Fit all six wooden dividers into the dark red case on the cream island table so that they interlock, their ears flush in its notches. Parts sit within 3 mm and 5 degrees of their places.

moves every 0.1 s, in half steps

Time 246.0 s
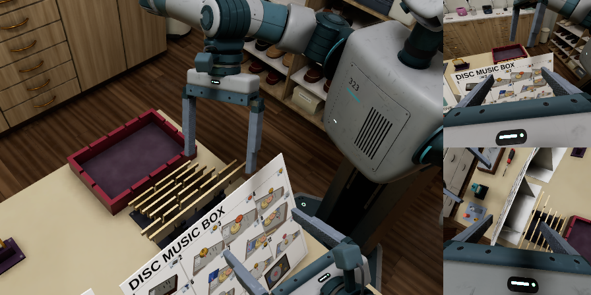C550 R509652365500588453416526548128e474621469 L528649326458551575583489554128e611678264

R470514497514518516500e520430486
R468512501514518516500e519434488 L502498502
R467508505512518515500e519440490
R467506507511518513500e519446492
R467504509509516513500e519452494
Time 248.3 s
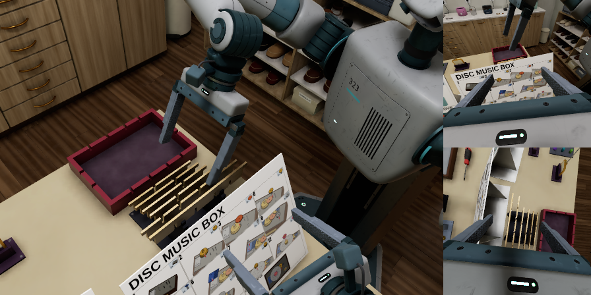C550 R494654367472591471429500570123e484595467 L529649326458551575583489554128e611678264

R502504502500500500460
R502512502500502500460
R502526504500502500460
R502540504500502502460
R502556504500500502467
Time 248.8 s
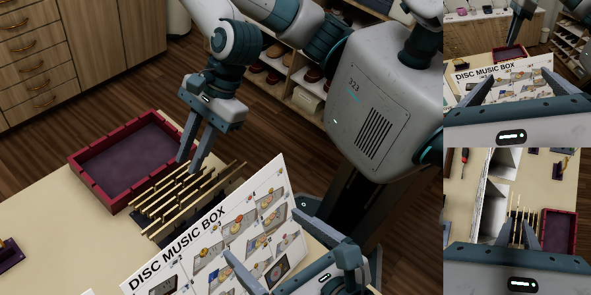C550 R494660367471591471429500571015e483596466 L529649326458551575583489554128e611678264

R502566504
R502572504
R500574504
R500574504e483540492
R500574504e485538490
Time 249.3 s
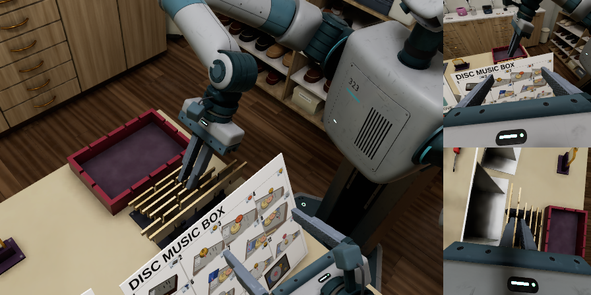C550 R494676367471591471429499571015e480604464 L529649326458551575583489554128e611678263

R502572504
R502570504
R502564502
R502556502
R502544502
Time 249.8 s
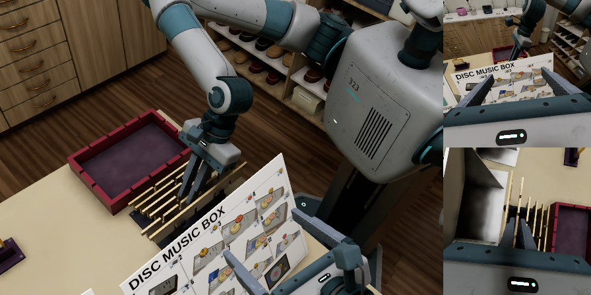C550 R494690367471591471429499570015e477613462 L529649326458551575583489554128e611678264

R502534502
R502524502
R502516502
hold
hold
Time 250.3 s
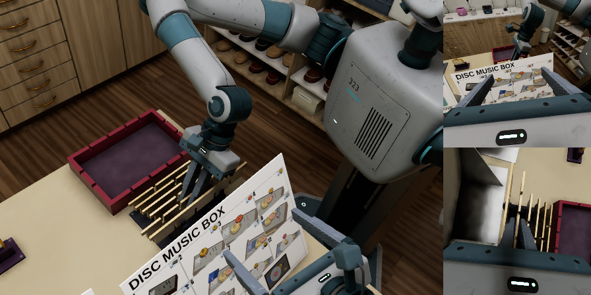C550 R494695367471591471429499570015e476617461 L529649326458551575583489554128e611678263

hold
R502498504500500500485
hold
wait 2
R500496502
R500490502
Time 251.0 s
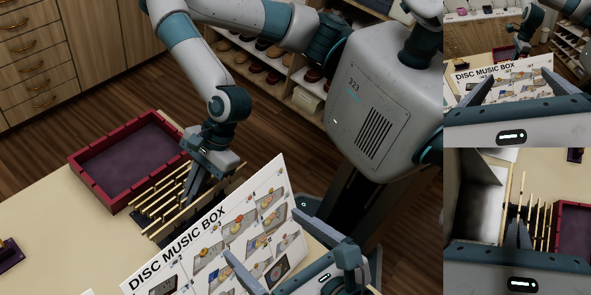C550 R494695368471591471429499570004e476617461 L529649326458551575583489554128e611678263

R500480502
R502464502e508474503
R502452502
R499452506
R493462513
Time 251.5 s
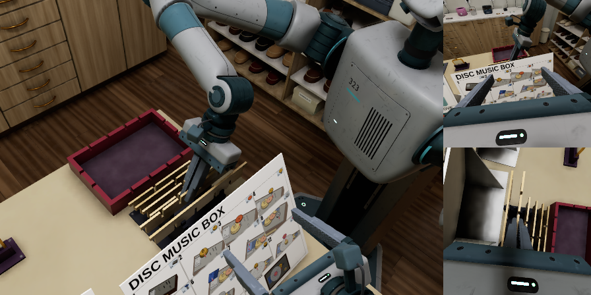C550 R494688368471591471429499570004e477612462 L529649326458551575583489554128e611678264

R484478522500494500500
R474490531500484500500
R467496541500466500500
R465498547498450500500
R462498550498434500500e500540617
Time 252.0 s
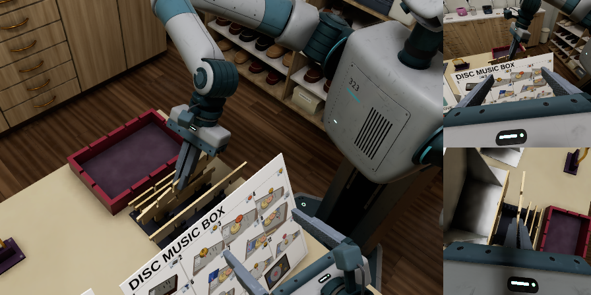C550 R489685374476591467418499557004e476614476 L529649326458551575583489554128e611678264

R462498552498426500500
R464498552500420500500
R466498553500416500500
R464498552500414500500
R464498554500414500500
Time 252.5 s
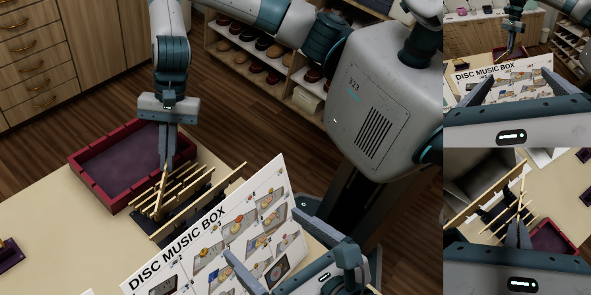C550 R481685385499591459400500502004e478624498 L529649326458551575583489554128e612678264

R464498558500412500500
R465498561500412500500
R465498561500410500500
R463500562500410500500
R463500562500410500500
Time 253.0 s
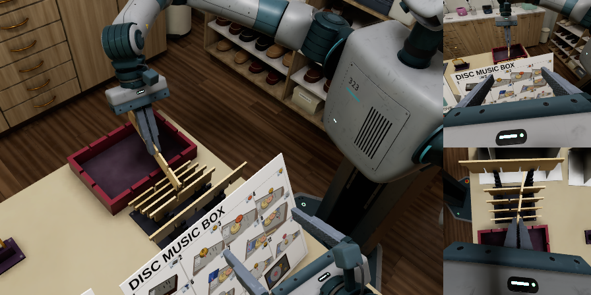C550 R472685398525591467420500440004e478632502 L528649326458551575583489554128e612678264

R463498564500412500500
R463500564500412502500
R461500566500412502500
R459510566500410502500e485504448
R457524568502410502500e486506446
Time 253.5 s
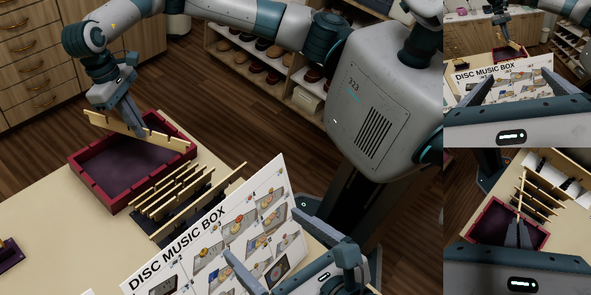C550 R463686412540591488474499404004e476635495 L528649326458551575583489554128e612678264

R455544566502410502500e489496451
R455562566502410502500e493492457
R459570560502412502500e494484459
R464572552502412504500e494490461
R474562539502420504500
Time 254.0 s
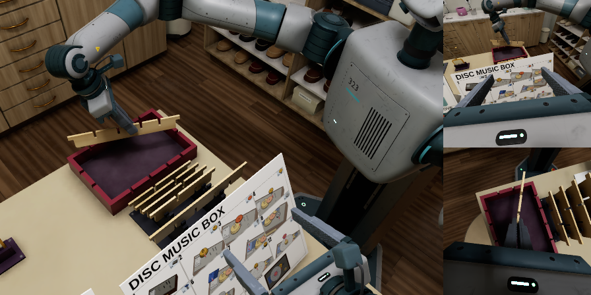C550 R454698425539591515539499408004e474634487 L528649326458551575583489554128e611678263

R481550528502430502500
R490536517500448502500
R495524508500464500500
R500512504
R502504502500492500500
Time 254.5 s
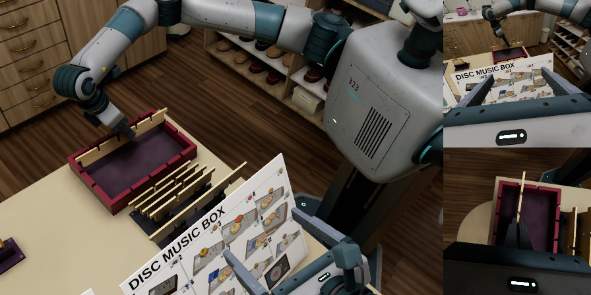C550 R451707429530591529570500429004e473636484 L528649326458551575583489554128e612678263

hold
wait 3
R502498500
R502498498
hold
hold
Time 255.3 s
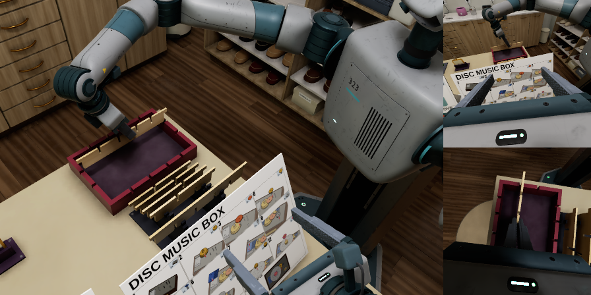C550 R451707429529591529571500429004e473636483 L528649326458551575583489554128e612678264

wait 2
R500502502500498502500
R500506504
R500510504
R500512504
R500512502
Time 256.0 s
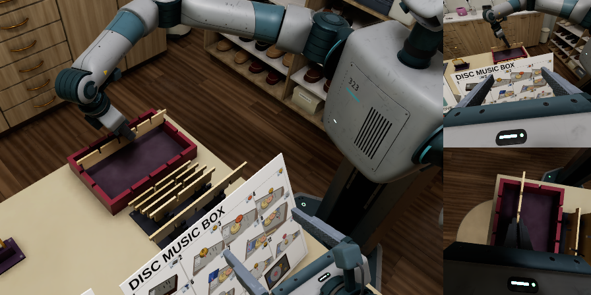C550 R451709429529591529571500430004e473637484 L528649326458551575583489554128e612678264

R502512502
R502512500
R502512502
R502512502
R502512502
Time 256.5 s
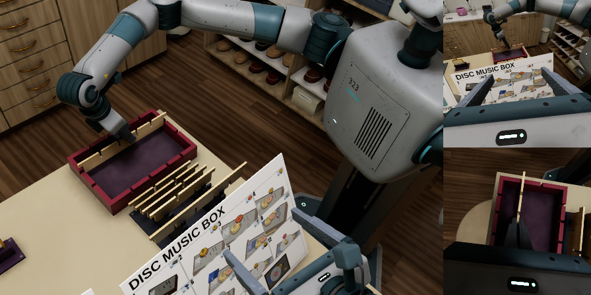C550 R451712429528591529571500430004e473638484 L528649326458551575583489554128e612678263

R502514500
R502514500
R502512500
R502512502
R502512502
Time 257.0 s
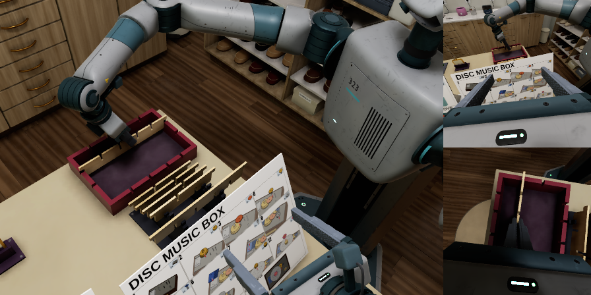C550 R451715429529591529571500430004e473640483 L528649326458551575583489554128e612678263

R502512502
R502512500
R502512500
R502512500
R502512502
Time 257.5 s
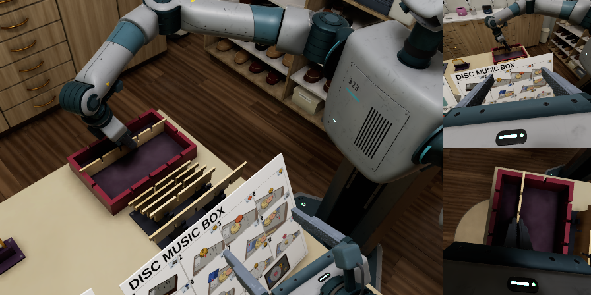C550 R451718429529591529571500430004e473641483 L528649326458551575583489554128e612678264

R502512502
R502510502
R502506502
hold
hold
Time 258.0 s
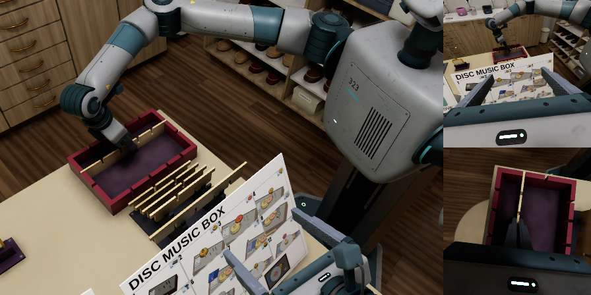C550 R451720429529591529571500430004e473642483 L529649326458551575583489554128e612678264

R502500500500500500511
hold
R502496500
R502494502
R502486502
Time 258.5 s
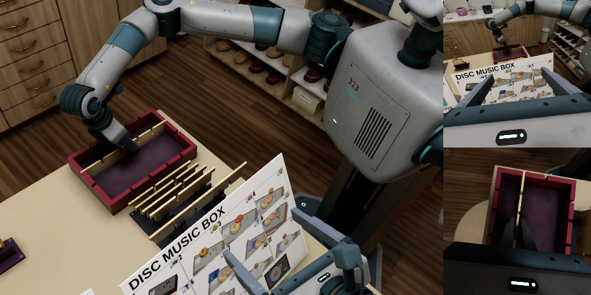C550 R451719429529591530571500430015e473642483 L528649326458551575583489554128e612678263

R502476502
R502456500
R502438500500502500500e502466498
R502420500500510500500
R504410498500522500500
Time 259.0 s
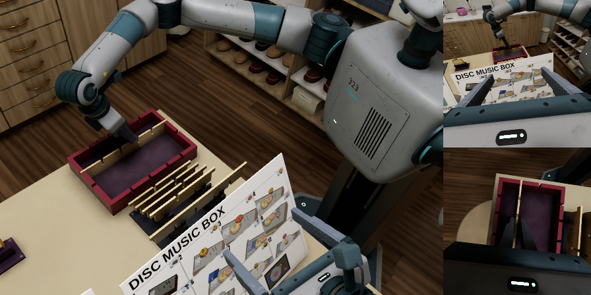C550 R451708429530591528569500428015e473637484 L528649326458551575583489554128e611678263

R506406497500542500500
R511408491500560500500
R518420480500580500500
R528436467500592500500e509474529
R540458450500598500500
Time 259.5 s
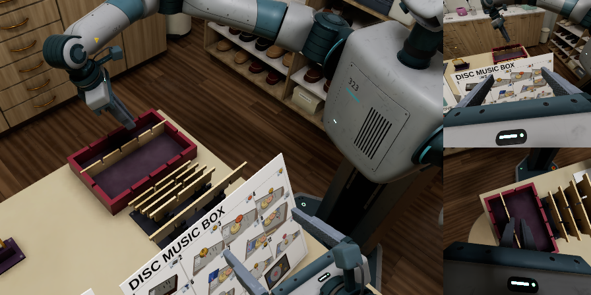C550 R454691425539592510523501403015e475630489 L528649326458551575583489554128e611678263

R551476437500600498500
R560490428498600498500
R563496420498600500500e512492541
R563498418498602500500
R563498418498602500500
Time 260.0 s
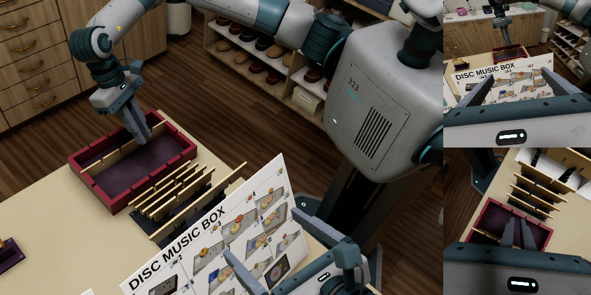C550 R466689408535592481450501413015e477627498 L528649326458551575583489554128e611678263

R561498420498600498500
R559498422498598498500e510474517
R556498426496592500500e510458501
R554498431498588500500e509448491
R551498437498584500500e507444477
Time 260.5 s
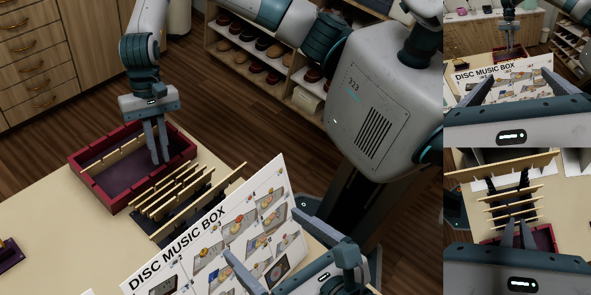C550 R478689392514592463406501466015e480620502 L528649326458551575583489554128e611678264

R547498441498580500500
R544498444498576500500
R542498448498574500500
R539498452498574500500
R537498456498576500500
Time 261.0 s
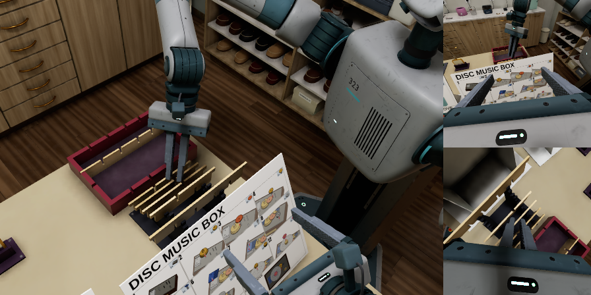C550 R487690380491592461403500523015e481608490 L528649326458551575583489554128e611678264

R532496463498580500500e507448400
R527498471500580500500e509450396
R516502482500570500500e510464411
R509512491500552500500e503484434
R502526498498532500500e497506457
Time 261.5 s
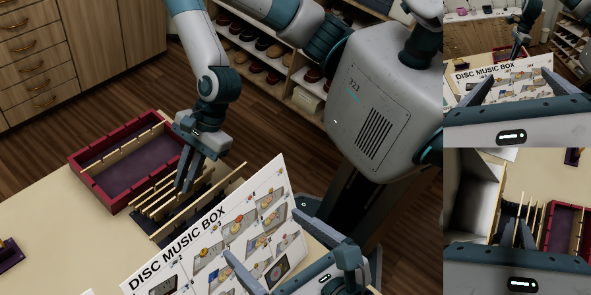C550 R491691375473592470426500567015e482599471 L529649326458551575583489554128e611678264

R502538502
R502542504500506500500
R502538504
R502528502
R502520502
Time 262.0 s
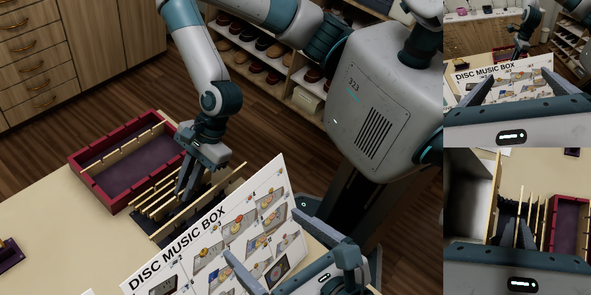C550 R491699375472592471429500570015e480603466 L529649326458551575583489554128e611678264

hold
hold
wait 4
R500498504
hold
hold
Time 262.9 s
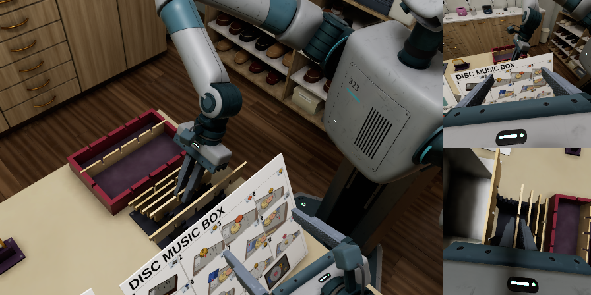C550 R491700375472592471429500570015e480604466 L529649326458551575583489554128e611678264

hold
R502500502500500500485
hold
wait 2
R502496502
R502488502
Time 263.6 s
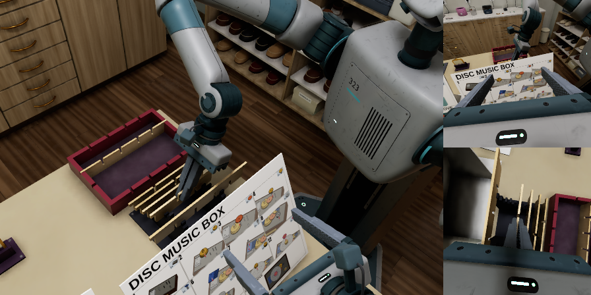C550 R491699375472592471429500570004e480604466 L529649326458551575583489554128e611678264

R502476502
R500460502e511474509
R500450504500498500500e514468516
R491452505500492500500
R481466512498482500500
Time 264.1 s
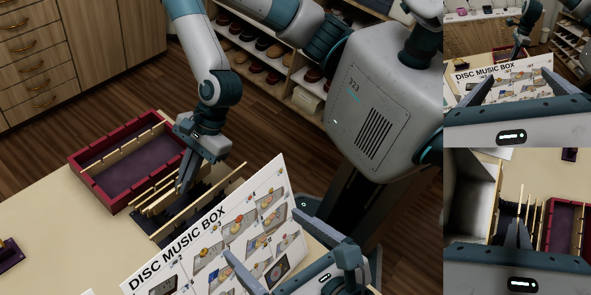C550 R490691375473592471427500568004e482599469 L529649326458551575583489554128e611678263

R457482524498464500500
R438492534498446500500
R425498542500438500500e493546606
R421498546500436502500
R421498546498434502500e493572586
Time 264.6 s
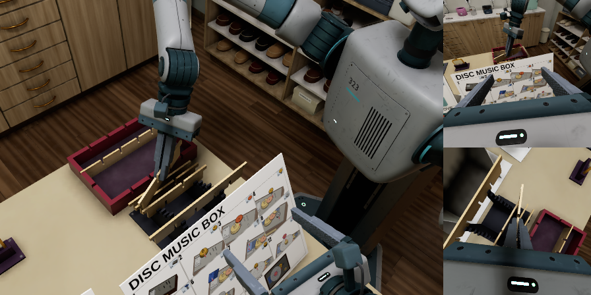C550 R476690383487592462406501534004e481606489 L528649326458551575583489554128e611678264

R419500546498434502500e488596575
R418500548500432502500e484614559
R414508551500430502500e484616538
R410520555500426502500e482622516
R407532558500424500500e483618494
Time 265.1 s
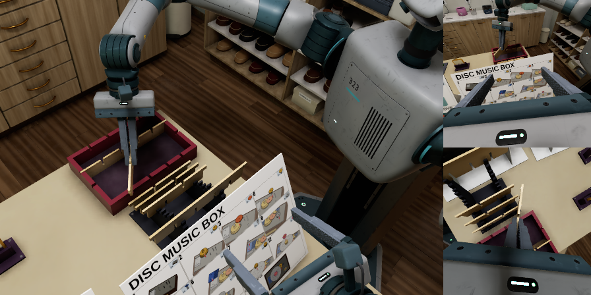C550 R457692393508591460402500482004e478629501 L528649326458551575583489554128e612678264

R409550559500418500500e481606470
R416562555500416502500
R435564545500424502500
R456556534500438502500
R478540518502460502500
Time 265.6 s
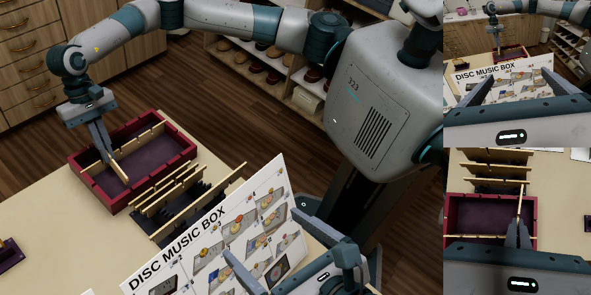C550 R442704404528591469425501434004e475645494 L528649326458551575583489554128e612678264

R491524507502478504500
hold
R502504502500496502500
hold
R502498500
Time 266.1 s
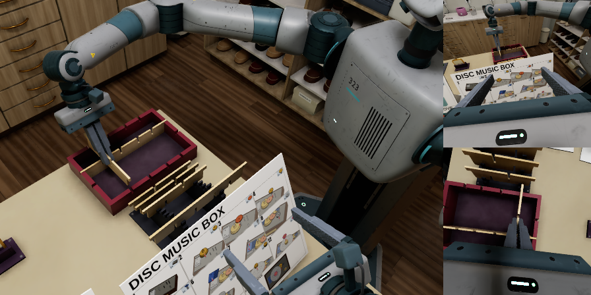C550 R441707404529591471430500429004e474647491 L529649326458551575583489554128e612678264

hold
hold
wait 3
R504498498
hold
hold
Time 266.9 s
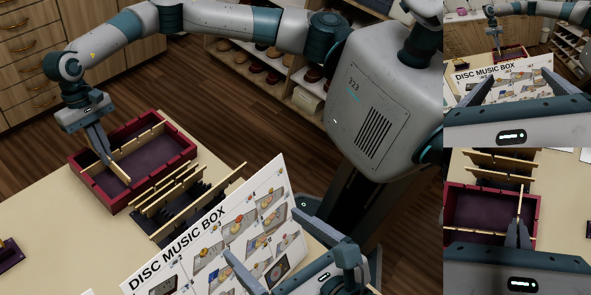C550 R441707404529591471430500429004e474647491 L528649326458551575583489554128e612678264

hold
hold
R502500502
R502504502
R502510502
R502512502
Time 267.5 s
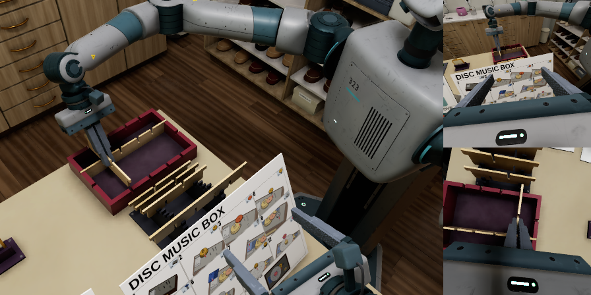C550 R441708404529591471430500429004e474647491 L528649326458551575583489554128e612678264

R502512502
R502512500
R502512500
R502512500
R502512500
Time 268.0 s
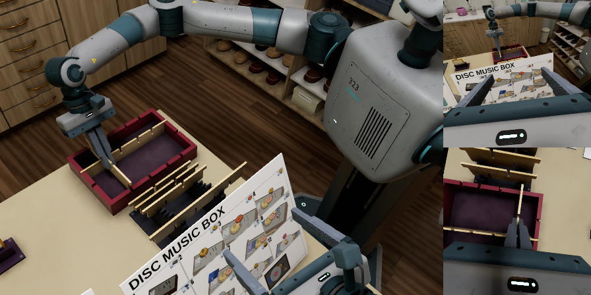C550 R441711404529591471430500429004e474649491 L528649326458551575583489554128e612678264

R502512500
R502512502
R502512502
R502512502
R502512500
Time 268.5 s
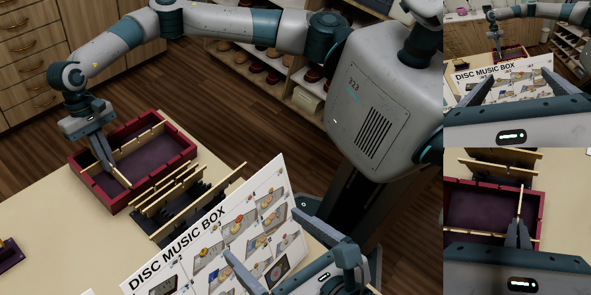C550 R441714404529591471430500429004e474650491 L528649326458551575583489554128e612678264

R502512500
R502512500
R502512500
R502512500
R502512500
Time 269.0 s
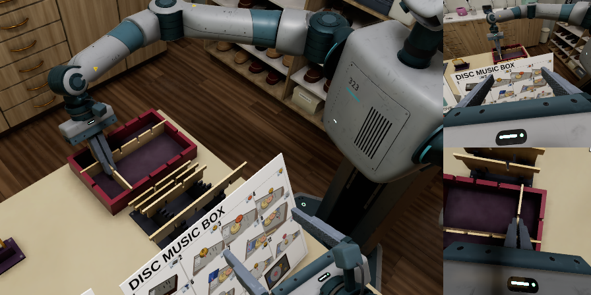C550 R441717404529591471430500429004e474652491 L528649326458551575583489554128e612678264

R502512502
R502512502
R502512502
hold
hold
hold
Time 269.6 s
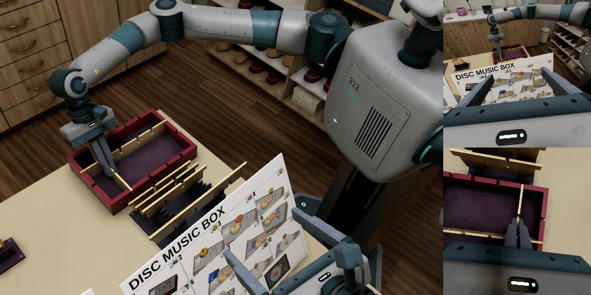C550 R441720404529591471430500429004e474653491 L529649326458551575583489554128e612678264

R502500500502500500511
hold
R502496500
R502492502
R502484502
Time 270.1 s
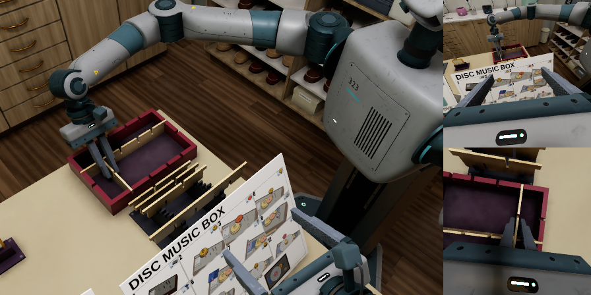C550 R441720404529592472430500429015e474653490 L528649326458551575583489554128e612678264

R502476500
R502456500
R504438500
R508420497498506500500
R517410492498514500500
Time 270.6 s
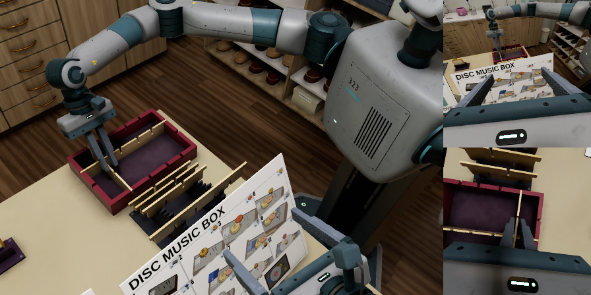C550 R441710404528592472429500429015e474649491 L528649326458551575583489554128e612678264

R534412482500532500500e505456525 Le496504502
R554422470500550500500e508452535
R571444459500566500500e512454541
R584464453498576500500e514462542
R590480451498580498500
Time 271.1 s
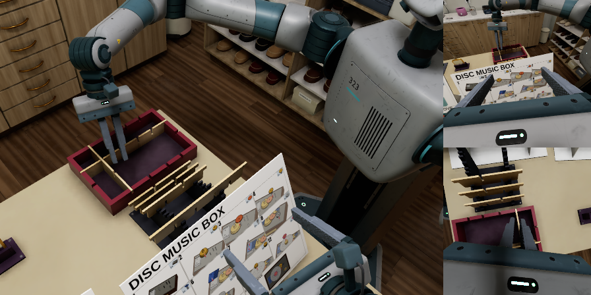C550 R452695397515592464408499461015e476639499 L529649326458551575583489554128e612678264

R590490453498578498500
R588494453498576498500
R585496455498574498500
R585498457498574498500
R581498458498574500500
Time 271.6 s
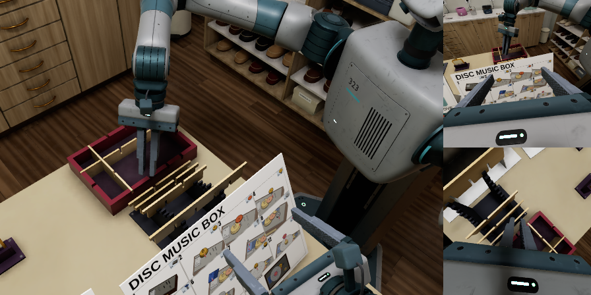C550 R471694386493592461401500517015e477633498 L528649326458551575583489554128e611678264

R576500464498578500500e480502419
R568498469498578500500e480514405
R553502478498570500500
R534510486498556500500
R519524494498534500500
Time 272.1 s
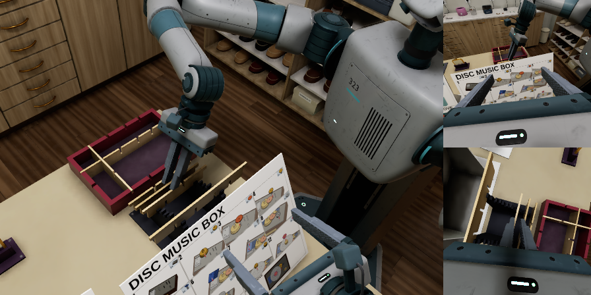C550 R484695380473591469424500565015e473633481 L528649326458551575583489554128e611678264

R508536499500518500500
R504542502
R502540502
R502530502
R502520502
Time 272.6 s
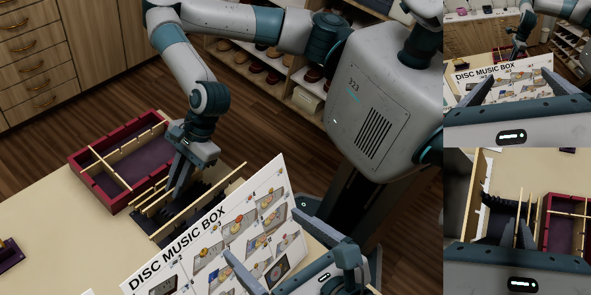C550 R485703379471591471429500570015e472638477 L528649326458551575583489554128e611678264

hold
R502504502
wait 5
R500498502
hold
R500498504
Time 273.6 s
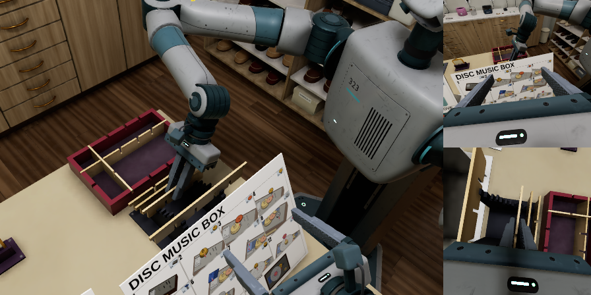C550 R485705379471591471429500570015e472639477 L529649326458551575583489554128e611678264

hold
hold
hold
R502498500500500500485
hold
